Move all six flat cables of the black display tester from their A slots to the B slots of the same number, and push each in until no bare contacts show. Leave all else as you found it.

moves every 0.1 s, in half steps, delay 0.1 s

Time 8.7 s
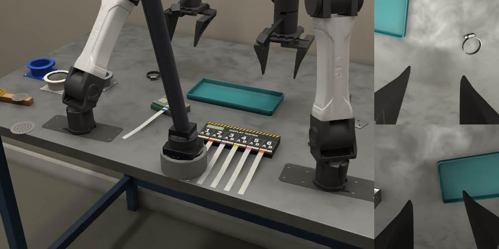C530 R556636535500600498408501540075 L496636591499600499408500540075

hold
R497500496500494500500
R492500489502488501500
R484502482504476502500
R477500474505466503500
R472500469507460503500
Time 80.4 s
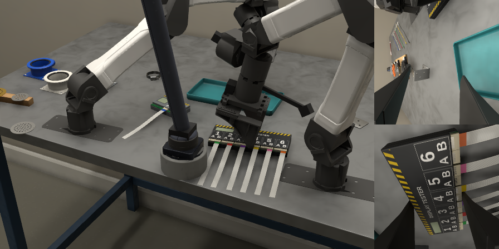C530 R537658497477597502471495405075 L549637545544548424480588543075

hold
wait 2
R500488496
R500472496500498500500
R508452497500500496500
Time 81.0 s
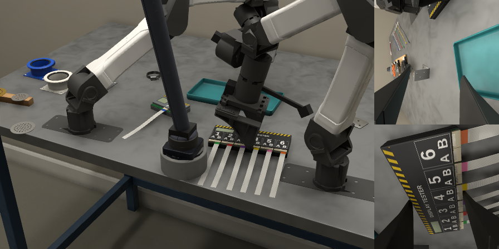C530 R537658497476597502471495404075 L549637545544548424480588543075

R518440500500502491500
R529432494497500483500
R540430486491496476500
R545430484490496473500
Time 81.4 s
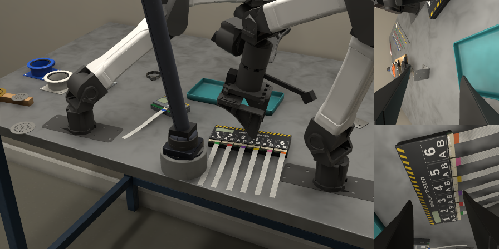C530 R540650497482598501470496405075 L549637545544548424480588543075

R544436485490498473500
R536448488493498477500
R527462490495498482500
R516478494
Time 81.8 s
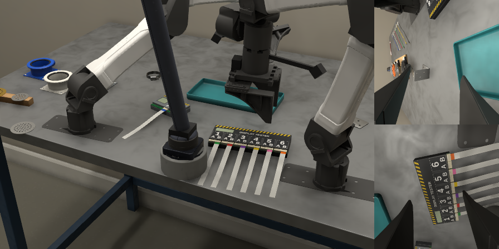C530 R547639494497600496471495404075 L549637545544548424480588543075

hold
R500496500
hold
hold
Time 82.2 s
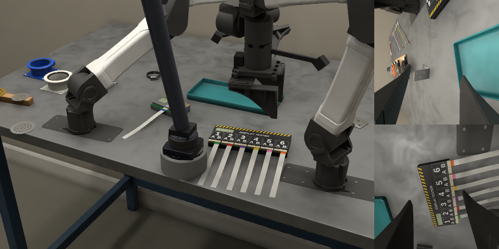C530 R549636493501600495471495404075 L549637545544548424480588543075

hold
hold
hold
hold
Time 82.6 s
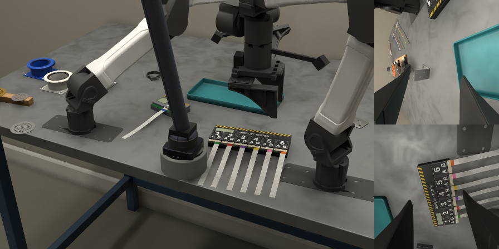C530 R549636493501600495471495404075 L549637545544548424480588543075

hold
hold
hold
hold
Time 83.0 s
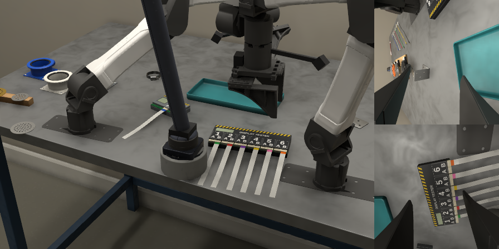C530 R549636493501600495471495404075 L549637545544548424480588543075

done
